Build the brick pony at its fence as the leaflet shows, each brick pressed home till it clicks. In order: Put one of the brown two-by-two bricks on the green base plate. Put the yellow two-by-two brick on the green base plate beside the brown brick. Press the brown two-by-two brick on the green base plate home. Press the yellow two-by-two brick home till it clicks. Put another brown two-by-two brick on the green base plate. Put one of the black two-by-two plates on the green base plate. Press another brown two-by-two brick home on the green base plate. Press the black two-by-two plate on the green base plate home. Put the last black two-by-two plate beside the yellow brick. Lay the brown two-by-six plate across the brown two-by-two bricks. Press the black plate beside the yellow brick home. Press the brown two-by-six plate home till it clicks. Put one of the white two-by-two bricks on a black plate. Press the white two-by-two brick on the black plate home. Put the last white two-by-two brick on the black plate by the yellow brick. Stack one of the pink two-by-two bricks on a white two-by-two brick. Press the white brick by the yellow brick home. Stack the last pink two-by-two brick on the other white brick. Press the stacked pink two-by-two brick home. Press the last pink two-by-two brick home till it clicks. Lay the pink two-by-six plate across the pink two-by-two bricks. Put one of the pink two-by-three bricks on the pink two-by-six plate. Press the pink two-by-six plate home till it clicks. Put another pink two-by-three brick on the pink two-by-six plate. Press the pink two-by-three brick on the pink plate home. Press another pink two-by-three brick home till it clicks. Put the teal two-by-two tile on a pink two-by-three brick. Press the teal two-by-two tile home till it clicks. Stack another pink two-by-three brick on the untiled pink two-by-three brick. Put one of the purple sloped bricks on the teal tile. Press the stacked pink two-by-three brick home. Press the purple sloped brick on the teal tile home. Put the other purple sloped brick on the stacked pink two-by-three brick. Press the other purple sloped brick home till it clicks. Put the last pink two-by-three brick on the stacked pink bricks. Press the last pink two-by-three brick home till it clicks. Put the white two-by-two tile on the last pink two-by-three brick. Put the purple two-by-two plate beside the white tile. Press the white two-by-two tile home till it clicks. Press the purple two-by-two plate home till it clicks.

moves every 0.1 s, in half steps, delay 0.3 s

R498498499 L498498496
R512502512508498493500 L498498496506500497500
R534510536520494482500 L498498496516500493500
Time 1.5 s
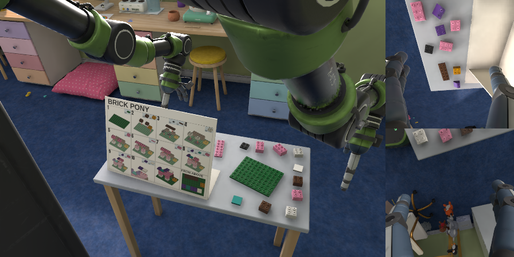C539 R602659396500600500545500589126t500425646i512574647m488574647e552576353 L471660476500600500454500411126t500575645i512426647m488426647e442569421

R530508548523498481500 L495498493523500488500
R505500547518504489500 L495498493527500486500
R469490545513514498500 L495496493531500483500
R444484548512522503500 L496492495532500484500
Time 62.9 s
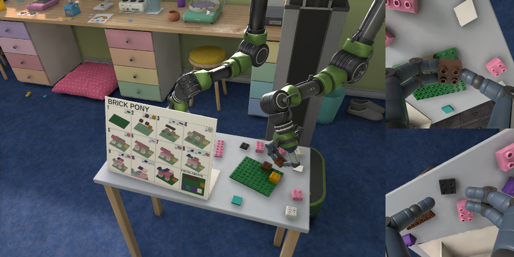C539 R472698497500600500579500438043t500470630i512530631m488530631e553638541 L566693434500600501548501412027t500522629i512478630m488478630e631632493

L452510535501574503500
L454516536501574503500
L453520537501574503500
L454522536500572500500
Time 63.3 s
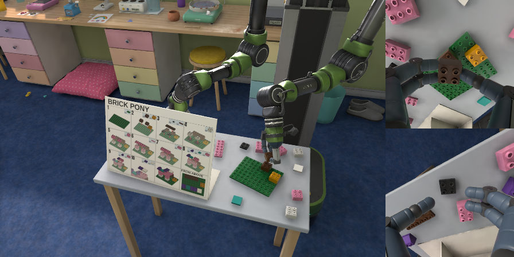C539 R472698497500600500579500438043t500470630i512530631m488530631e553638541 L557693440501600502506502400027t500522629i512478630m488478630e632633496

L456524532500566500500
L462526529502558501500
L475534520501542503500
L486536513501528503500
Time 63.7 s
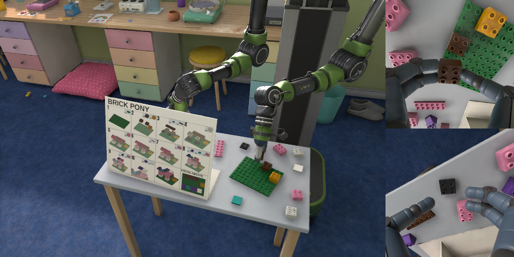C539 R472698497500600499579500438043t500470630i512530631m488530631e553638541 L549697446502600502464503407027t500522629i512478630m488478630e633633497

L493526508
hold
hold
L502500501
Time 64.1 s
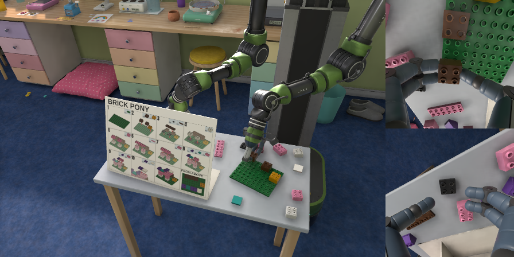C539 R472698497500600499579500438043t500470630i512530631m488530631e553638541 L545703449503600502442503418027t500522629i512478630m488478630e631633497

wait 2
L502504501499500502500
L502508501
L502512501498502503500
L502510501
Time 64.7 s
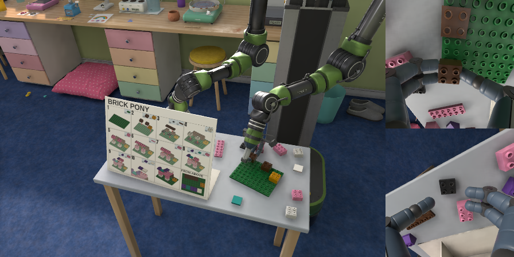C539 R472698497500600499579500438043t500470630i512530631m488530631e553638541 L544704449502600502441503419027t500522629i512478630m488478630e631633497

L502510501
L502510501
L502510501
L502512501
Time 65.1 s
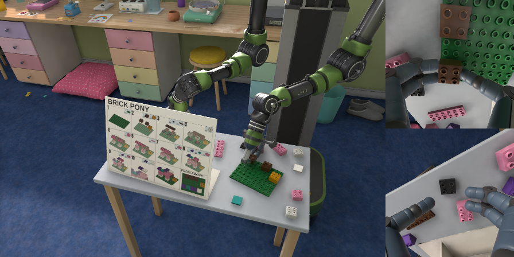C539 R472698497500600499579500438043t500470630i512530631m488530631e553638541 L544706449501600501441502419027t500522629i512478630m488478630e632633497

hold
hold
R500498500
hold
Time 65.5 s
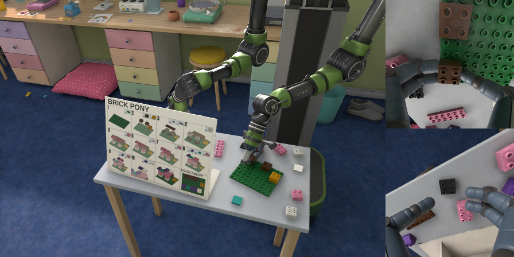C539 R472698497500600499579500438043t500470630i512530631m488530631e553638541 L544707449501600501441501420027t500522628i512478630m488478630e631633497

L503506502
Lt500496499m500506498
R502504501 L503504502t500498500i500503500m500503500
R501512503 L503502502t500499500i500501500m500500501
R499524502501498498500 L503500502t500501500i500499500m500498500
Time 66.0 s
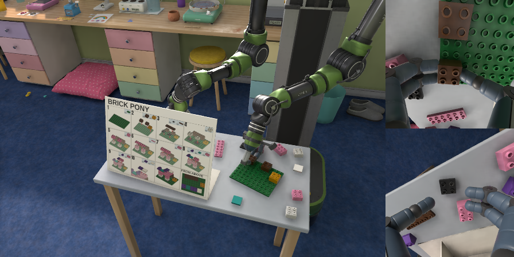C539 R472698497500600499579500438043t500470630i512530631m488530631e553638541 L544707449501600501441501420027t500522628i512478630m488478630e631633497

R498532503 Lt500503500i500497500m500497500
R499534502 L502492501i500497500
R501532503 L502476501
R502526501t500505500i500494500m500495500 L502464501t500501501i500504500m500505500
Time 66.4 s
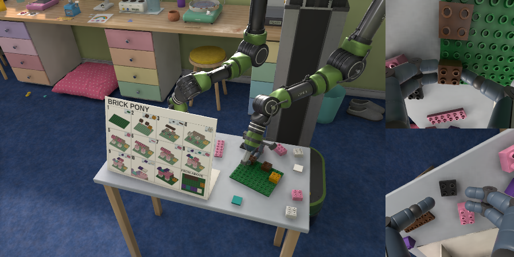C539 R472701497500600500579500439043t500470630i512530631m488530631e553638541 L544707449501600501441501420029t500523628i512477630m488476630e631633497

R502522501 L502464501t500501501m500505500
R502516501t500505500m500495500 L502474501t500501501m500505500
Rt500505500i500494500m500495500 L502484501499498502500i500504500m500505500
Rt500505500i500494500m500495500 L502492501i500504500m500505500
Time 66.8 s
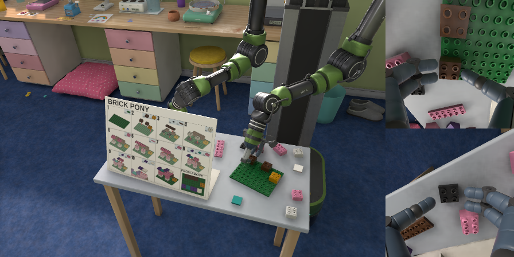C539 R472707497501600500579500439038t500472630i512527631m488527631e552638540 L544704449501600501441501420031t500525629i512476630m488477630e632633498

Rt500505500i500494500m500495500 Li500504500m500505500
Rt500505500i500494500m500495500 Li500504501m500505500
Rt500505500i500494500m500495500 Li500504501m500505500
Rt500505500i500494500m500495500 Li500504500m500505500
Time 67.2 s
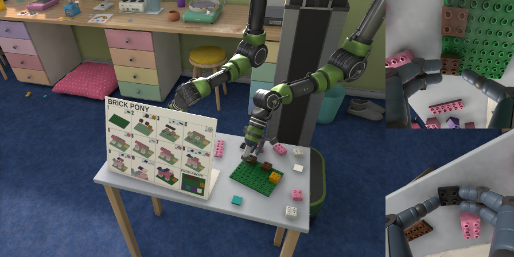C539 R472708497501600500579500439026t500478630i512520631m488521631e552638540 L544701449500600501441501419027t500526629i512481630m488483630e633633498

Rt500501500i500499500m500495500 L502500501i500505500m500505500
Rt500499500i500500499m500495500 Li500505500m500505500
Rt500501500i500499499m500499500 Li500505500m500505500
Rt500504498i500497498m500498498 L502500501i500505500m500505500
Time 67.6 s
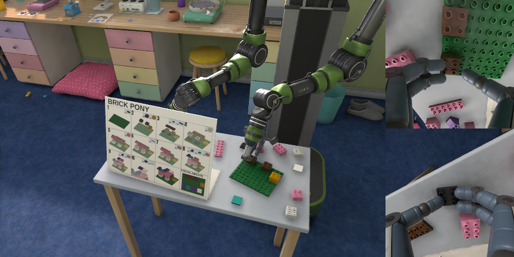C539 R472708497500600500579500439015t500483630i512515632m488516631e552638540 L544701449500600501441501419022t500526629i512486631m488489630e633633498

Rt500506497i500495498m500497497 L502502501i500505500
Rt500507496i500494498m500495497 L502506501i500502500m500500499
L502514501t500497499i500501499m500501499
L503518502t500497500i500503500m500501500
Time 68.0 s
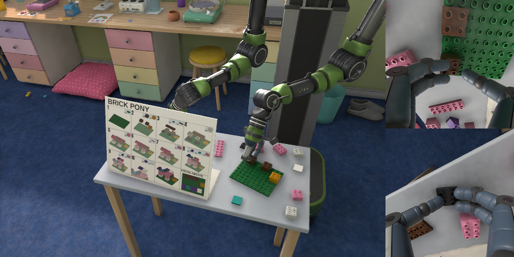C539 R472708497500600500579500439015t500483630i512515631m488515631e552638540 L544701449500600501441501419016t500526629i512492631m488495631e633633498

L505522503t500495500
Ri500494497 L508524502
L510526503t500495501
L508528502t500495500
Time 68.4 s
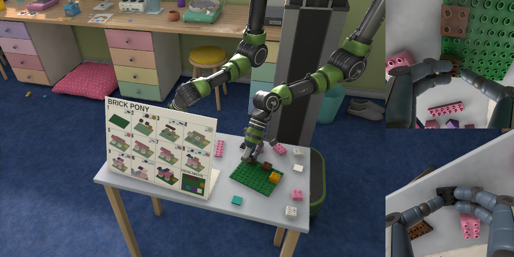C539 R472708497501600500579500439015t500483630i512514631m488515631e552638540 L544703449500600501441500419011t500524629i512496629m488496629e632633498

Lt500495500
Lt500499500i500496504m500496504
Lt500497498i500497503m500497503
Lt500495497i500499502m500499502
